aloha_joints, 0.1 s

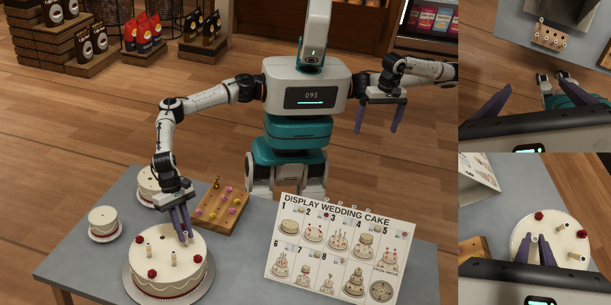R joints 74 70 -74 70 99 -68 -37, 562 -492 947, 36 23 -90, 54 -84 0, 21. L joints 127 54 -86 123 127 -105 75, 300 208 1167, 0 0 -100, 0 -100 0, 128. Torso joints 391. Base. Camera 1524 -502 1979, -80 12 -59, 11 99 4
[2.215, 0.940, -1.507, 2.139, 2.224, -1.833, 1.302, 1.00, 1.292, 1.229, -1.290, 1.226, 1.733, -1.189, -0.639, 0.16, 0.391, 0.000, 0.000, 0.000]

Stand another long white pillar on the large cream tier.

[2.215, 0.940, -1.507, 2.139, 2.224, -1.833, 1.302, 1.00, 1.292, 1.229, -1.289, 1.226, 1.733, -1.189, -0.639, 0.23, 0.391, 0.000, 0.000, 0.000]
